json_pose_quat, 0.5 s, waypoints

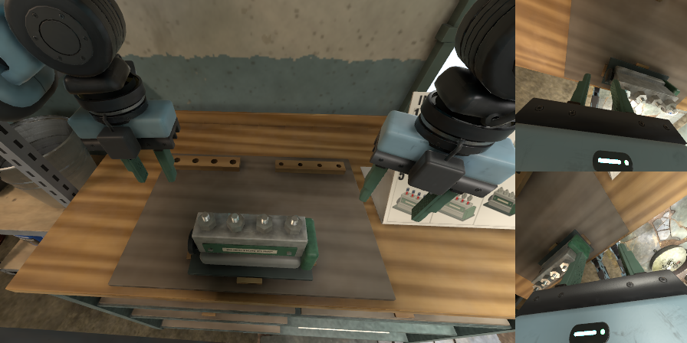R 376 -178 218, 0 0 -100, -41 -91 0, 60. L 418 185 209, 1 1 -100, 9 -100 -1, 38. Base. Head 3 48. Camera 195 4 472, 67 4 -74, 6 -100 0
{"right": {"position": [0.376, -0.178, 0.218], "rotation": [0.001, -0.977, 0.212, 0.001], "gripper": 0.060}, "left": {"position": [0.418, 0.185, 0.209], "rotation": [0.003, -0.999, -0.044, -0.003], "gripper": 0.038}, "base": [0.000, 0.000, 0.000], "head": [0.056, 0.839]}

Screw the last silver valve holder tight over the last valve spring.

{"done": true}
